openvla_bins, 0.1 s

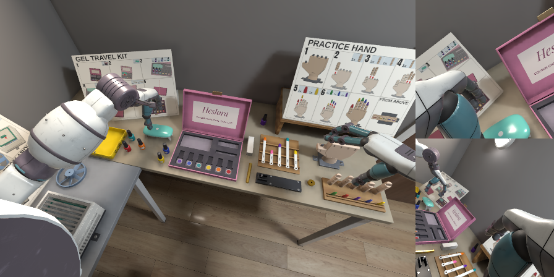R 389 57 562, -20 23 95, -44 -89 13, 119, tips 21 -14 152, 30 130 154, 6 130 155. L -224 -95 820, 0 59 81, -16 80 -58, 86, tips 22 -5 154, 30 -111 155, 6 -111 154. Base. Head 13 54. Camera 742, 0 -58 -81

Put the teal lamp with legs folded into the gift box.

128 128 128 128 128 128 255 128 128 128 128 128 128 128 128 128 128 133 135 128 128 128 185 128 128 128 128 128 128 128 128 128 128 128 128 128 128
